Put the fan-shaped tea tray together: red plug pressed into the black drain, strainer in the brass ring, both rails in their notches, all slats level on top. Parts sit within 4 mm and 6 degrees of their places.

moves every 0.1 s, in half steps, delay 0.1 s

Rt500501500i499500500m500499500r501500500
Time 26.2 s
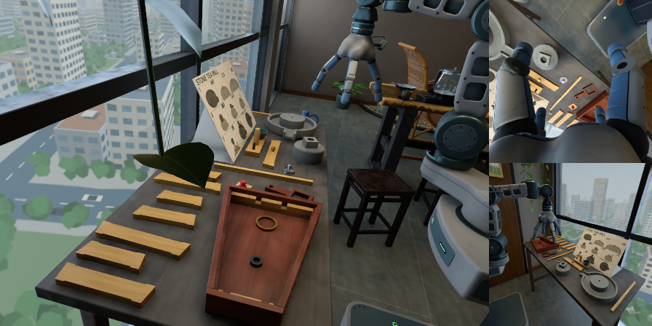C528 R581554474500600500468500405160t500407658i593500658m500593658r407500658e639497431

R496500499t500512500i488500500m500488500r512500500
R489500494500504500500
R474500484500508500500t500511500i489500500m500489500r511500500
R456500475500514500500t500510499i490500499m500490499r510500499
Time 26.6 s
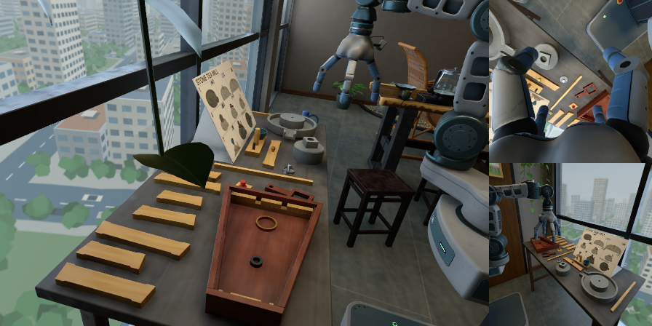C528 R578554471500600500464500407142t500420658i581500658m500581658r419500658e638497431

R440500467500518500500t500511500i489500500m500490500r510500500
R433500463500520500500t500511500i489500500m500489500r511500500
R431500460500522500500t500512500i489500500m500489500r511500500
R431500460500522500500t500511500i489500500m500489500r511500500e441502481
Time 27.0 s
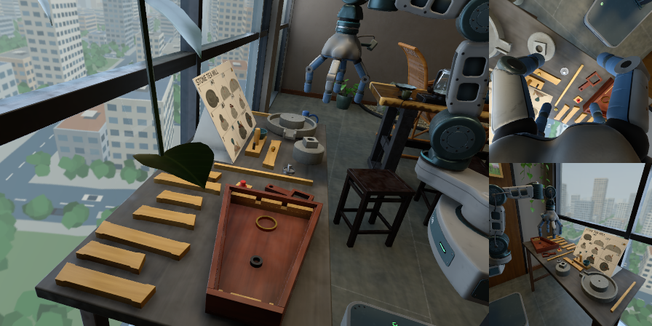C528 R564554463500600500450500413115t500434658i568500658m500568658r432500658e628497430

R429498461500522500500t500511500i489500500m500489500r511500500e436502470
R427498461500522500500t500512500i489500500m500489500r511500500e434504465
R431500462500522500500t500512500i489500500m500489500r511500500e437504469
R431500462502522501500t500512500i489500500m500489500r511500500e441506476
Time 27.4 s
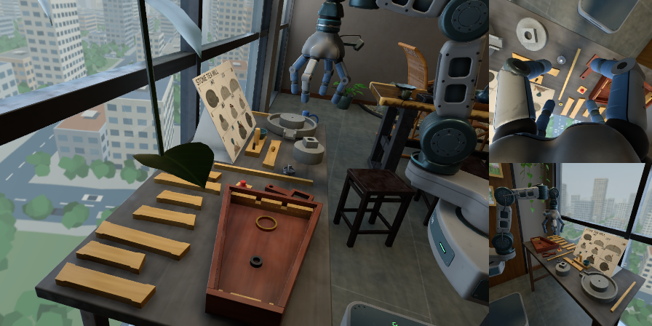C528 R551553456501600500438500422092t500447658i557500658m500557658r443500658e614498424

R431508462502520501500t500512500i488500500m500488500r512500500
R431518462500520500500t500512500i488500500m500488500r512500500
R431544462500522500500t500513500i487500500m500487500r513500500
R430576460502522501500t500513500i487500500m500487500r513500500
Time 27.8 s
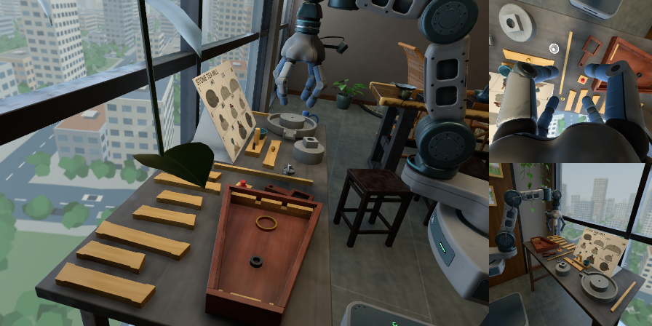C528 R536558448501600500426500432064t500461658i544500658m500544658r456500658e602501421

R431602460501522503500t500513500i487500500m500487500r513500500
R431616462499522502500t500511500i487500500m500487500r513500500
R431620462499522502500t500506499i487500499m500487499r513500499
R431618462499522502500t500505498i492500497m500492497r508500497
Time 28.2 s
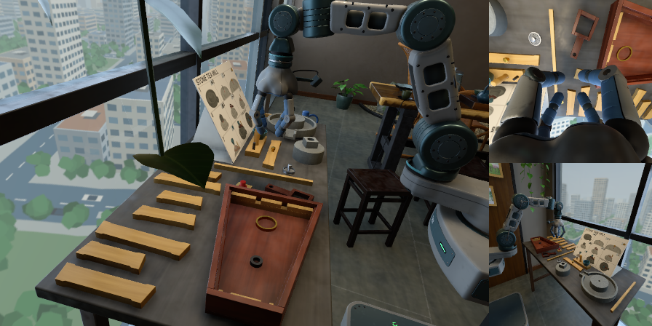C528 R521581439501600500416501445035t500475658i529500658m500529658r471500658e589506419

R440604465501518503500t500515493i479500490m500479490r521500490
R452588474501514503500t500504499i493500498m500493498r507500498
R469566485501510503500t500509496i484500493m500484493r516500493
R487548495t500493504i509500505m500509505r491500505
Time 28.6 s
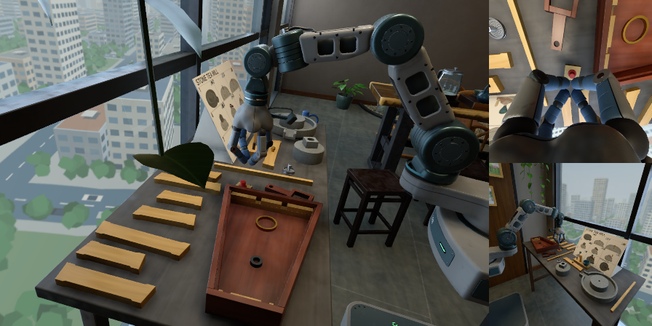C528 R510601433501600500411501455012t500484654i515500653m500515653r485500653e577513417

R498528499t500493504i509500505m500508505r492500505
R500514500t500492504
hold
R500502500
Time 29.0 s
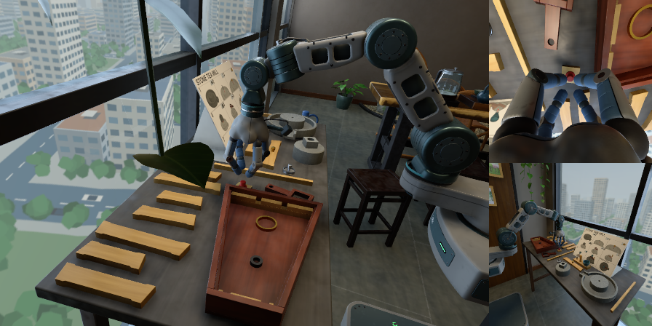C528 R510605433500600500410500456026t500477658i523500657m500522657r478500657e576514417

Rm500501500r499500500
hold
hold
R499512502
R497528503
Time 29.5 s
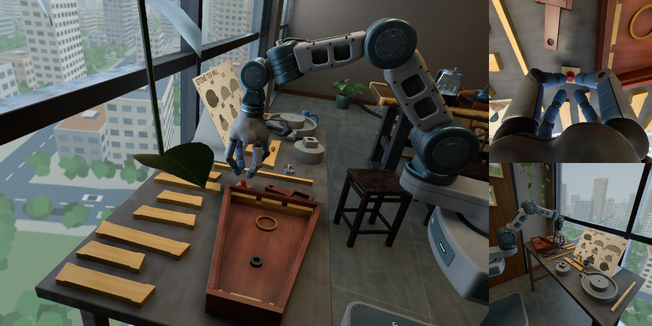C528 R510606433500600500410500455027t500477658i523500658m500523657r477500657e575514417

R497540503
R499542502
R500534500
R500524500
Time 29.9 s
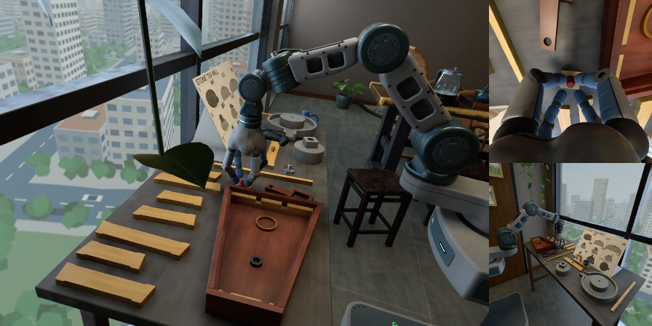C528 R509614433500600500410500455027t500477658i523500658m500523657r477500657e573517418

R500512500
R500504500
hold
Rt500506500i495500500m500495500r505500500
hold
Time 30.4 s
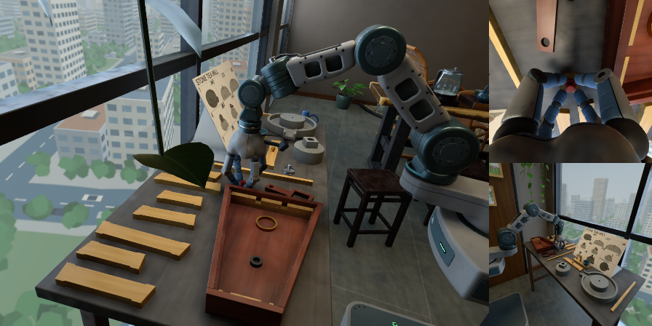C528 R509615433500600500410500455027t500477658i523500658m500523657r477500657e572518418

Rt500506500i494500500m500495500r505500500
Rt500506500i494500500m500495500r505500500
Rt500506500i494500500m500495500r505500500
Rt500506500i494500500m500495500r505500500
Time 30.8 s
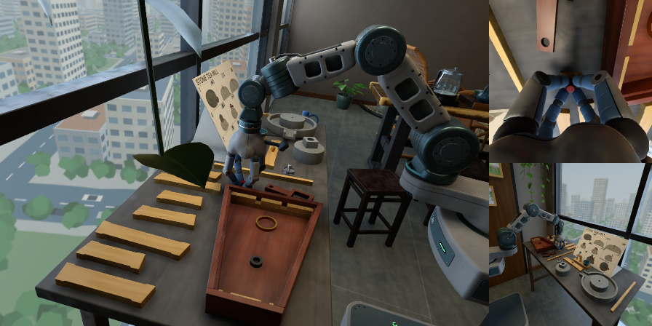C528 R509615433500600500410500455014t500485658i517500658m500518658r483500658e572518418

Rt500502499i498500499m500498499r501500499
Rt500512493i483500490m500482490r516500491
Rt500522485i469500477m500468477r531500478
Rt500529479i460500467m500458467r540500468
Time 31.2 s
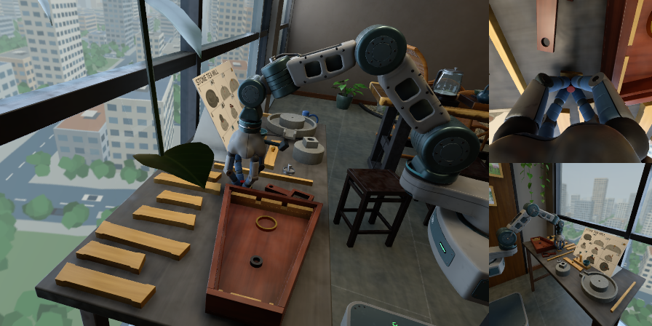C528 R509615433500600500410500455010t500487658i514500657m500516658r485500657e572518418

Rt500527481i461500469r539500469
hold
Rm500460468
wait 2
R500476500
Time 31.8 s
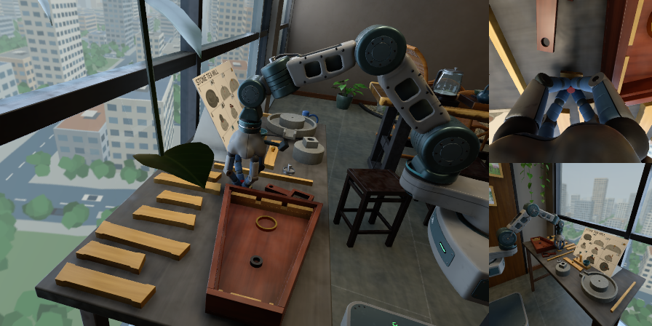C528 R509615433500600500410500455008t500488657i513500657m500516657r486500657e572518418

R501450498
R502428488
R502422471
R505440440
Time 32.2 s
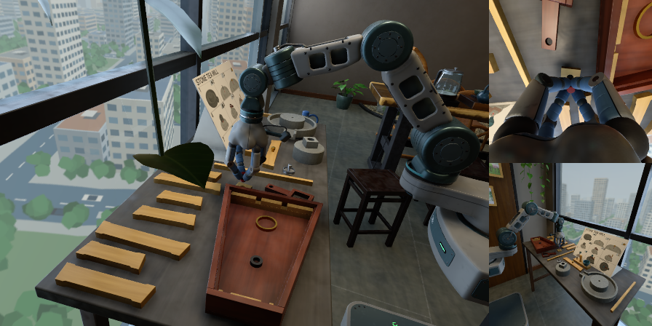C528 R510604432499600500410500456008t500488657i513500657m500516657r486500657e577513415

R509466412
R512488391
R511498383
R511500381
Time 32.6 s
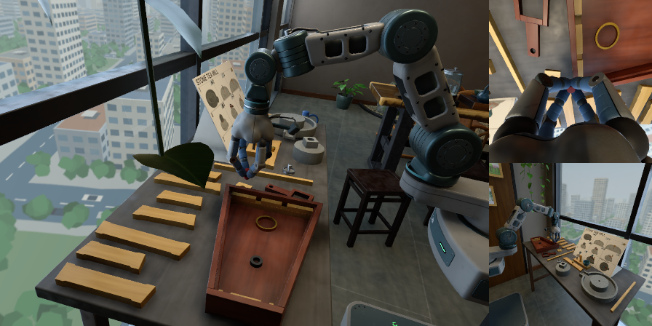C528 R512598412500600501410500456008t500488657i513500657m500516657r486500657e580508405

R512500379
R511500381i462501470m500459467r539501470
R511500381
R511500381
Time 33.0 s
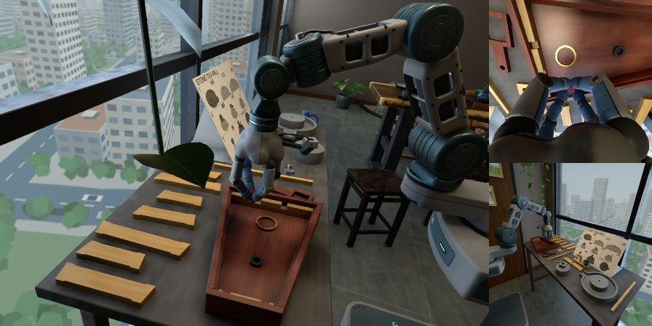C528 R515598384500600501410500456008t500488657i513500657m500516657r486500657e582506392

R512502385
R509508405498500499500
R506516430
R505520463
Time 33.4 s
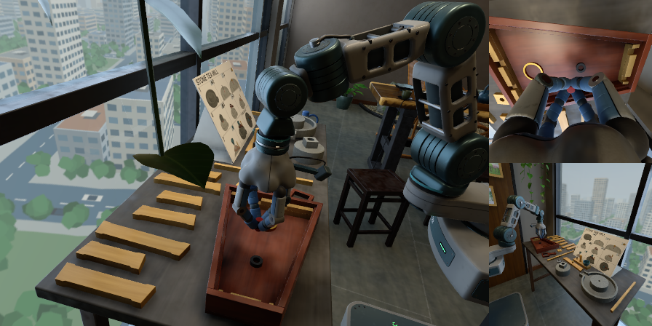C528 R517599365500600500410500456008t500488657i513500657m500516657r486500657e581507382

R503518486
R500512500
R500506500t500526482i462501470m499459467r538501470
R500502500i462501470m499459467r538501470
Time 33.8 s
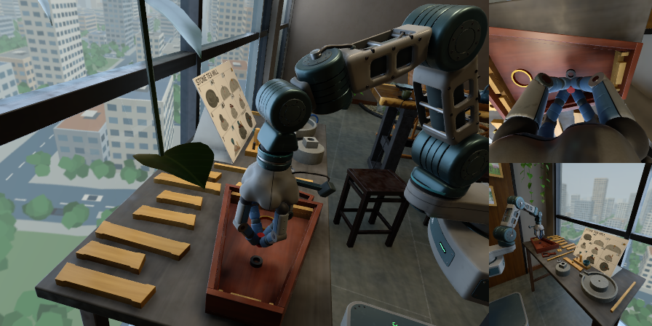C528 R517602361500600500410500456008t500488657i513500657m500516657r486500657e580508381

Ri462501470m499459467r538501470
R499500502i462501470r538501469
Ri462501470r538501469
Ri462501470m499459466r538501469
Ri462501470m499459466r538501470
Ri462501470m499459466r538501470
Ri462502470m499459466r538502470
R500502500i462502470m499459466r538502469
R500510500i462502470m499459466r538502469
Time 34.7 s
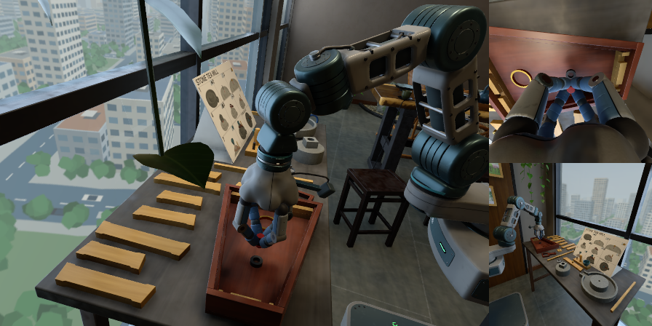C528 R517603361500600500410500456008t500488657i513500657m500516657r486500656e580508381

R500520500i462502470m499459466r538502469
R500528500i462502470m499459466r538502470
R500530500i462502470m499459466r538502470
R500528500t500525483i462502470m499459466r538502470
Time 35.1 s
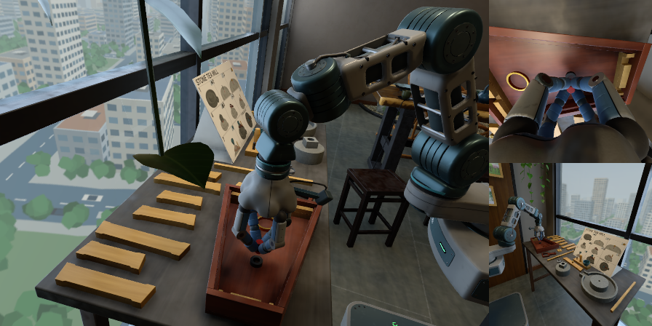C528 R517609361500600500410500456008t500488657i513500657m500516657r486500656e578509380

R500522500i462502470m499459466r538502470
R500516500i462502470m499459466r538502470
R500512500i462502470m499459466r538502470
R500510500i462502470m499459466r538502470
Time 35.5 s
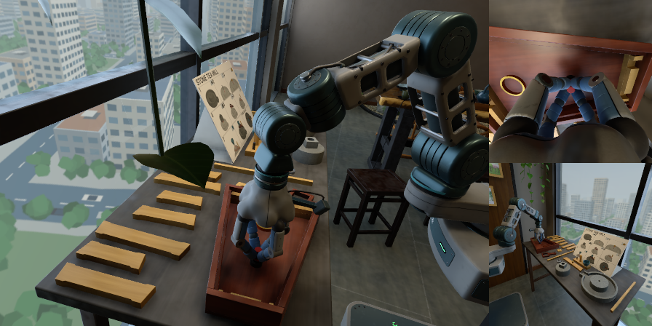C528 R517612361500600500410500456008t500488657i513500657m500515657r486500656e577510380

R500510500i463502470m499459466r538502470
R500508500i463502470m499459466r538502470
R500506500i463502471m499459466r538502470
Ri463502471m499459466r538502470
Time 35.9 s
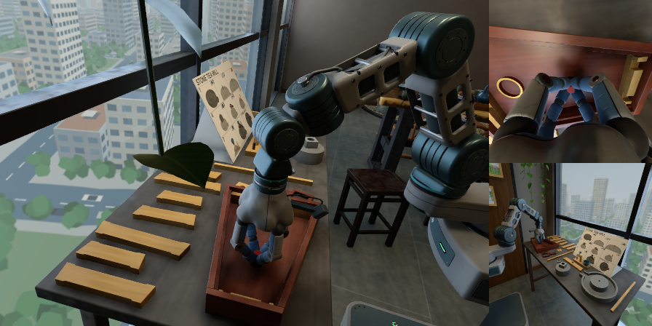C528 R517613361500600500410500456008t500488657i513500657m500515657r486500656e576511380

Ri463502471m499459466r538502470
Ri463502471m499459466r538502470
Ri463502471m499459466r538502470
Ri463502471m499459466r538502470
R500506500i463502471m499459466r538502470
R500512500i463502471m499459466r538502470
R500516500i463502471m499459466r538502470
R500520500i463502471m499459466r538502470
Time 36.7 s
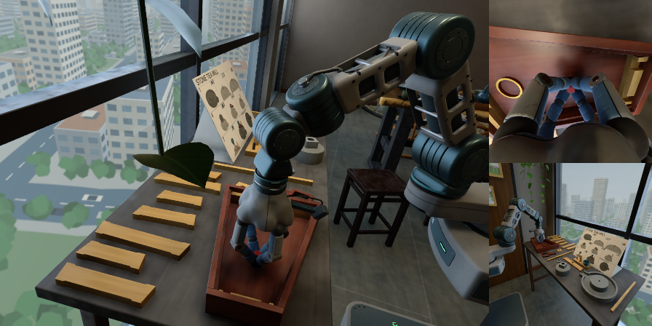C528 R517614361499600500410499456008t500488657i513500657m500515657r486500656e576511380

R500524500i463502471m499459466r538502470
R500528500t500527481i462500469m500460469
hold
hold
R500518500
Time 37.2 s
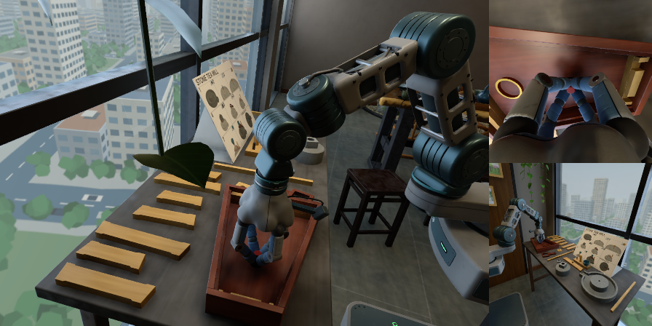C528 R517614361499600500410499456008t500488656i513500656m500515657r486500656e576511380

R500510500
R500504500
R500500500
R500498500
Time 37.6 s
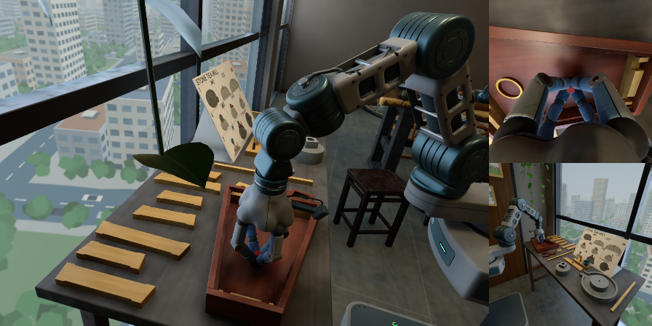C528 R517614361500600500410500456008t500488656i513500656m500515657r486500656e576511380

R500496500
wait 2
R500498500
R500500500t500521487i470500479m500468478r531500479
Rt500507496i489500494m500488494r511500494
Rt500499500i501500500m500501500r499500500
Rt500497500i503500500m500503500r497500500
Rt500496500i505500500m500505500r495500500
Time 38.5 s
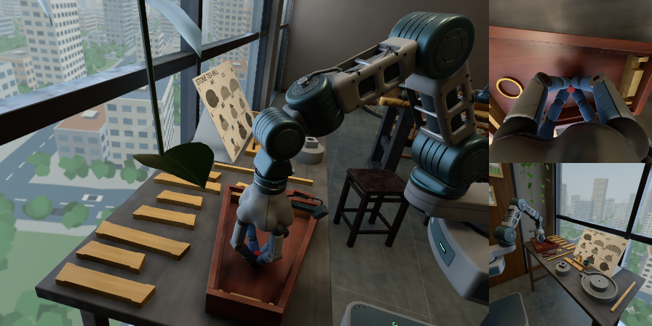C528 R517614361500600500410500456013t500486657i515500657m500518658r483500657e576511380

Rt500491500i508500500m500508500r492500500
Rt500491500i508500500r492500500
R500500500t500494500i505500500m500503500r496500500
hold
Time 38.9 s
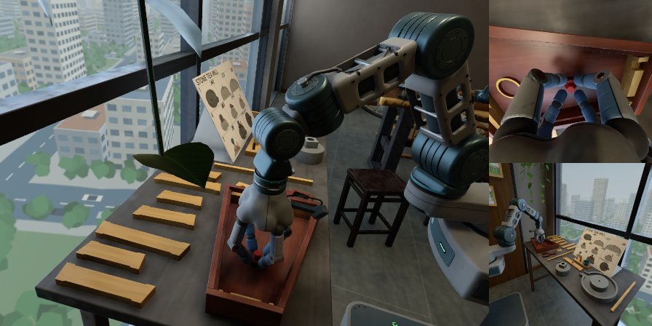C528 R517614361500600500410500456029t500477657i523500657m500525658r476500657e576511380

Rm500499500
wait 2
R500482500
R502462501
R504442508
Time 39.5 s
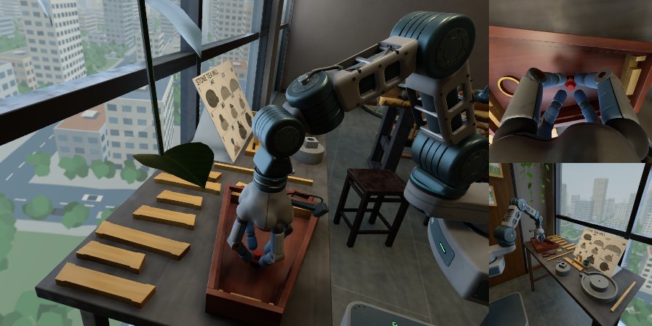C528 R517610361500600500410500456028t500476657i523500657m500524658r476500657e578510380

R507434522
R514448554
R525472588
R534492617
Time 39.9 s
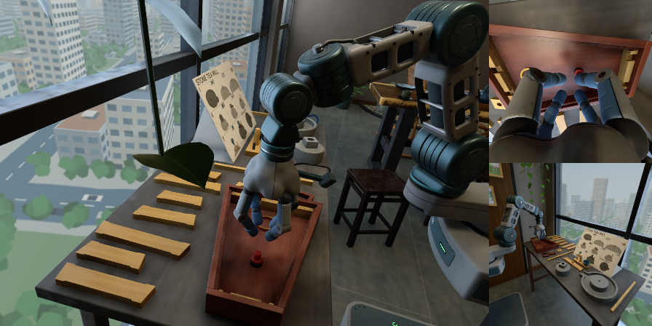C528 R520600372500600500410500456028t500476657i523500657m500524658r476500657e584505387

R540498630
R541500634
R541500634
R541500634
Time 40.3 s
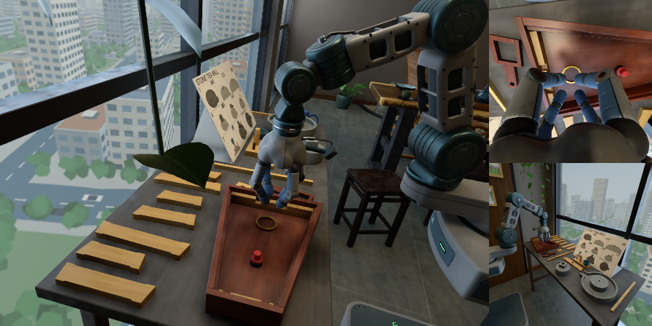C528 R528599400500600500410499455028t500476657i523500657m500524658r476500657e593501402

R541500634
R541500634
R541500634
R541500634
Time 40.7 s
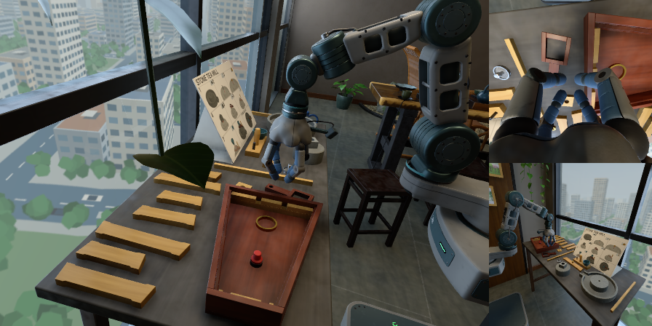C528 R538599433500600499410500455028t500476657i523500657m500524658r476500657e599500415

R541500634
R539500633
R537504626
R531514603
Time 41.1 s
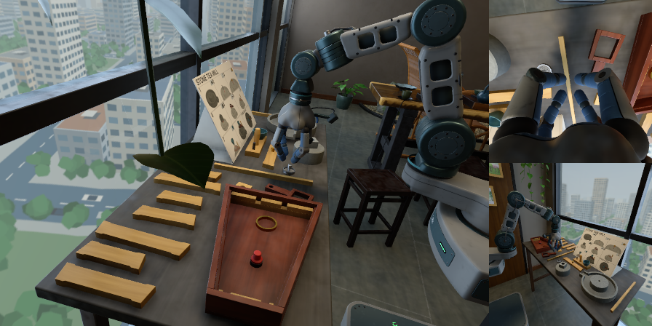C528 R545600457500600499410500455028t500476657i523500657m500524658r476500657e602502428

R522522574
R511526540
R505524515
R502516501
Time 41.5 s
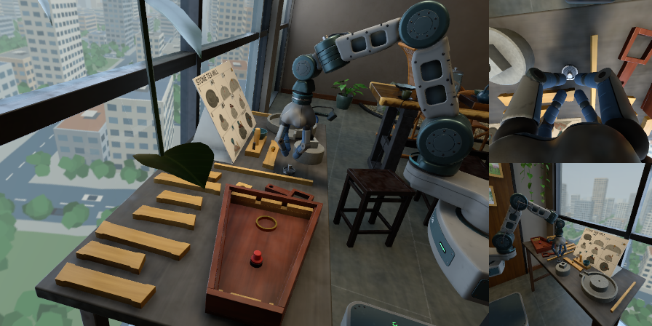C528 R548605468500600499410500455028t500476657i523500657m500524658r476500657e601504434

R501508498
hold
hold
R500500500
hold
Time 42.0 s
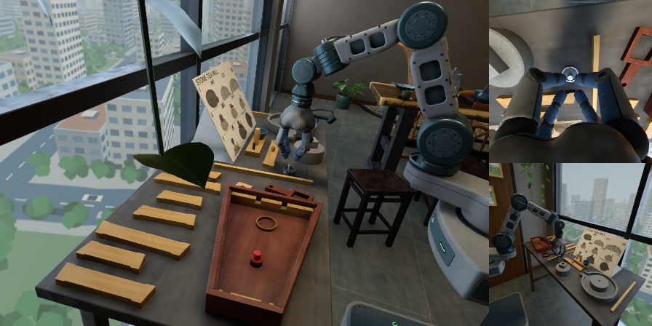C528 R548606468500600500410500455028t500476657i523500657m500524658r476500657e601504434

hold
R500514500
R502528501
R502538501
R500538500
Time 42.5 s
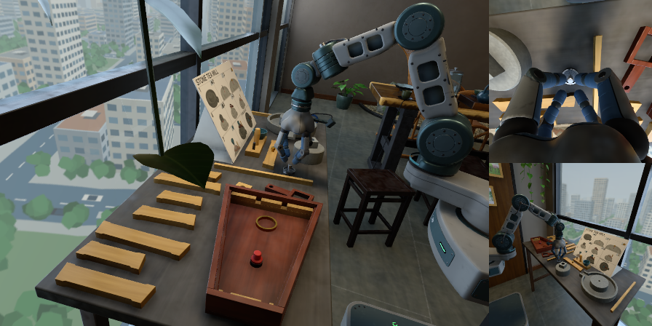C528 R548611468500600500410500456028t500476657i523500657m500524658r476500657e599506436

R501534498
R501524498
R500512500
hold
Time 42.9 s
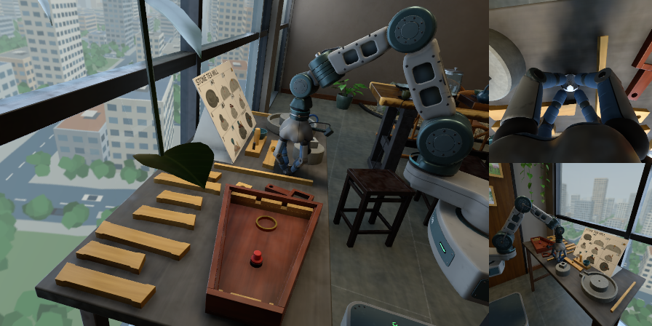C528 R548616468500600500410500456028t500476657i523500657m500524658r476500657e597507437

hold
Rt500504501i496500501m500495500r504500501
hold
Rt500504500i496500500m500495500r504500500
Rt500506500i494500500m500494500r505500500
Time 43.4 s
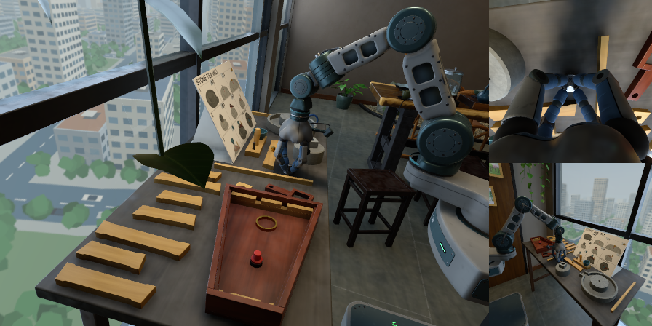C528 R548616468500600500410500456020t500480658i520500658m500519658r480500658e597507437

Rt500506500i494500500m500495500r506500500
Rt500505500m500494500
Rt500506500i494500500m500494500r505500500
Rt500501500i494500500m500499500r506500500
